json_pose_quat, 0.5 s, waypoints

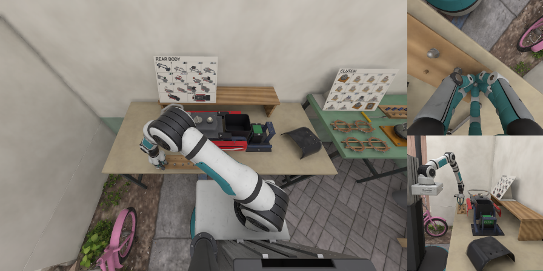R 358 480 23, 0 0 -100, 31 95 0, 8, tips 0 -12 146, 12 -4 146, 7 10 147, -7 9 146, -10 -3 146. Base. Head 0 57. Camera 11 190 906, 54 0 -84, 0 -100 0
{"arm": {"position": [0.358, 0.480, 0.023], "rotation": [0.000, -0.158, -0.987, 0.000], "gripper": 0.008, "thumb": [0.000, -0.012, 0.146], "index": [0.012, -0.004, 0.146], "middle": [0.007, 0.010, 0.147], "ring": [-0.007, 0.009, 0.146], "little": [-0.010, -0.003, 0.146]}, "base": [0.000, 0.000, 0.000], "head": [0.001, 0.996]}

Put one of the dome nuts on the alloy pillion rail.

{"arm": {"position": [0.361, 0.476, 0.078], "rotation": [0.001, -0.149, -0.989, 0.000], "gripper": 0.000, "thumb": [0.000, -0.004, 0.142], "index": [0.002, 0.000, 0.140], "middle": [0.001, -0.001, 0.140], "ring": [0.000, 0.001, 0.140], "little": [-0.001, 0.000, 0.141]}}
